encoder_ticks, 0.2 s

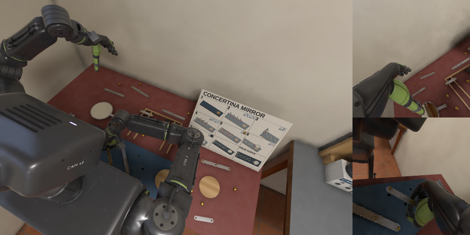R joints 68 -1 -90 103 89 -64 -34, 208 163 72, -1 -1 -100, -68 74 0, 4, tips 17 32 106, 19 59 108, 7 44 67, -10 41 59, -22 41 54. L joints 109 58 -70 111 83 -97 51, 457 254 384, 0 0 -100, -100 0 0, 96, tips 15 12 123, 21 -106 124, 4 -106 125, -13 -107 122, -28 -104 102. Torso joints 457. Base. Camera 48 -221 838, 52 18 -84, 41 -91 6
2824,2038,1027,3218,3058,1323,1665,4,17,32,106,19,59,108,7,44,67,-10,41,59,-22,41,54,3291,2707,1248,3307,2989,939,2625,96,15,12,123,21,-106,124,4,-106,125,-13,-107,122,-28,-104,102,457,0,0,2048

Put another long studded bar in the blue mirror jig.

2790,2006,1004,3157,3048,1338,1608,1,17,33,105,19,56,106,7,44,66,-10,41,59,-21,41,53,3291,2705,1247,3307,2989,939,2627,96,15,12,123,21,-106,124,4,-106,125,-13,-107,122,-28,-104,102,457,0,0,2048
